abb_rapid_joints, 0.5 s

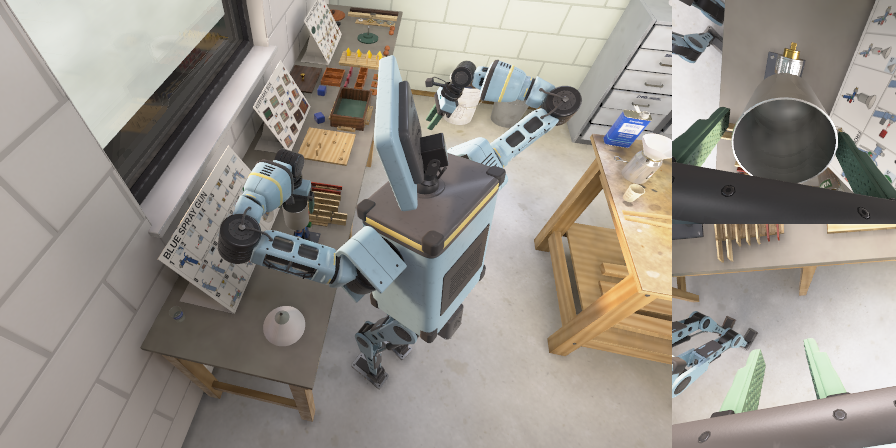R joints 53 129 -25 128 134 -71 154, 268 -415 1222, 26 21 -94, 65 -76 1, 40. L joints -53 140 76 114 107 -83 -169, 406 160 1118, 2 -2 -100, 86 50 1, 104. Torso joints 498. Base. Camera -245 659 2079, 41 -45 -79, -73 -68 1
T_ROB_R: MoveAbsJ [53.0,129.0,-25.1,128.2,133.8,-70.6,153.8], vmax, fine, tool0;
T_ROB_R: g_MoveTo 40.4;
T_ROB_L: MoveAbsJ [-53.3,140.1,75.7,113.8,107.1,-83.1,-169.0], vmax, fine, tool0;
T_ROB_L: g_MoveTo 104.2;
Set_torso [498.1];
Set_base [0.0,0.0,0.0];

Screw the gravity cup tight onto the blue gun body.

T_ROB_R: MoveAbsJ [52.4,128.7,-25.2,128.2,133.4,-70.4,154.0], vmax, fine, tool0;
T_ROB_L: MoveAbsJ [-50.9,141.1,72.0,113.4,108.7,-80.6,-130.2], vmax, fine, tool0;
Set_torso [499.7];
